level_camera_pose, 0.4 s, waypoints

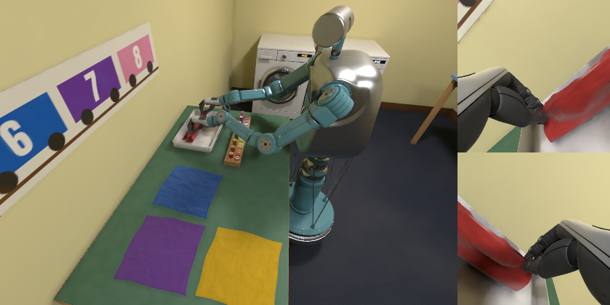R -148 744 1223, -47 88 12, -85 -48 20, 0, tips 15 43 124, 21 56 126, 4 60 124. L -195 743 1030, -47 87 12, 85 49 -20, 0, tips 16 -37 126, 21 -50 125, 3 -48 126. Base. Camera 818, 0 66 75, 100 -1 0
R463686556453588512415452520000t500500500i500500500m500500500 L451686508453587512585549480000t500500500i500500500m500500500 B500500500

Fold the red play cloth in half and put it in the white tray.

R467690555455589511414454521000t501513495i499490496m500498499 L456689506455589511586546479000t501480493i499509496m502505497
